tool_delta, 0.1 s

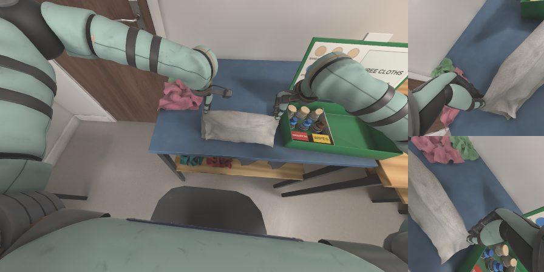R 251 394 287, 1 96 -28, -2 28 96, 0, tips 13 34 105, 18 43 106, 3 39 104. L 4 395 317, -5 96 -28, -18 -28 -94, 0, tips 13 -33 105, 18 -42 106, 7 -42 106. Base. Head 6 54. Camera 1341, -1 88 47, 100 1 0

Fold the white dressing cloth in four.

R497522504498500500500t503529485i497480490m501493496 L498479504502500500500t503470485i497519490m497510494 B500500500
